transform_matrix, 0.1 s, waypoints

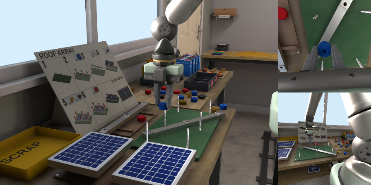R 224 -416 929, 0 0 -100, 0 100 0, 25. Base. Camera 1061 -124 1197, -88 -39 -26, -41 91 -1
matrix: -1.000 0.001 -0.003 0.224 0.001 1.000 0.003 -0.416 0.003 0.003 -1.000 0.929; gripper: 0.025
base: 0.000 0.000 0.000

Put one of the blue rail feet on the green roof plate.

matrix: -1.000 0.000 0.000 0.296 0.000 1.000 0.000 -0.429 0.000 0.000 -1.000 0.927; gripper: 0.000
